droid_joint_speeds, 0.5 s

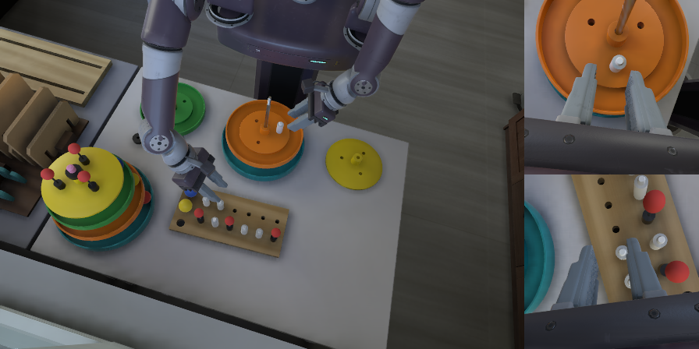R joints 8 40 36 71 53 46 52, 524 -128 101, 11 56 -82, 98 -22 -2, 32. L joints -7 1 51 118 88 34 17, 303 35 149, 6 -57 -82, -100 -10 0, 32. Torso joints 700. Base. Camera 837 -24 887, -44 0 -90, -16 98 8

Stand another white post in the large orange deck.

[-0.03, 0.12, -0.01, -0.09, 0.03, -0.03, -0.01, 0.66, 0.24, 0.52, -0.42, -0.32, -0.46, -0.18, 0.58, 0.65, 0.000, 0.000, 0.000, 0.000]
